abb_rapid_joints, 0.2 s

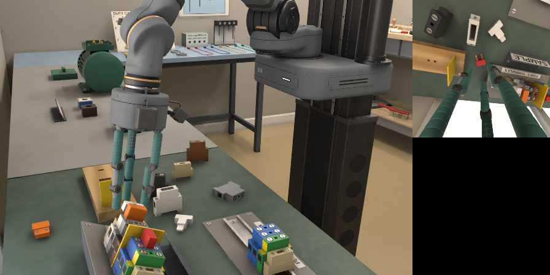R joints -31 4 50 91 -8 31 -37, 617 301 68, 18 10 -98, -82 56 -10, 42. Torso joints 763. Base. Camera 756 975 437, -37 -86 -35, -92 40 1
MoveAbsJ [-31.3,3.9,50.1,91.4,-7.7,30.8,-36.9], vmax, fine, tool0;
g_MoveTo 42.3;
Set_torso [763.0];
Set_base [0.0,0.0,0.0];

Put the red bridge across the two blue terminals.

MoveAbsJ [-31.3,3.9,50.3,91.3,-7.6,30.6,-36.7], vmax, fine, tool0;
Set_base [0.0,0.1,0.0];
